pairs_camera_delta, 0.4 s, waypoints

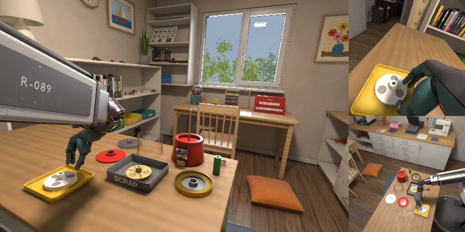R -337 158 599, -23 97 -2, -78 -17 60, 36, tips 15 22 122, 23 72 123, 6 73 122, -8 32 78, -18 32 70. Base. Camera 380, 4 -97 -24

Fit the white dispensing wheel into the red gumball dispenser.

position x=-44 y=+12 z=-8 rotation rx=+0.3 ry=-8.9 rz=-1.2 grip=-1 thumb thumb_x=+0 thumb_y=+0 thumb_z=+0 index index_x=+0 index_y=+0 index_z=+0 middle middle_x=+0 middle_y=+0 middle_z=+0 ring ring_x=+0 ring_y=+0 ring_z=-1 little little_x=+0 little_y=+0 little_z=+0 | base forward=+0 left=+0 turn_left=+0.0
